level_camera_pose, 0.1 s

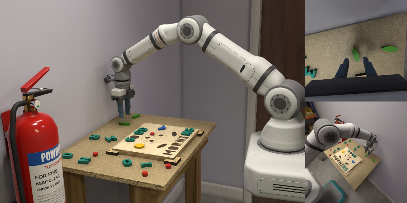R -138 527 1589, 1 100 0, 52 0 85, 38. Base. Camera 579, -1 29 96, 100 3 0
R465632647501600500552500585038 B500500500

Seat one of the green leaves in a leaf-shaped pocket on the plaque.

R465633648500600500551500586038
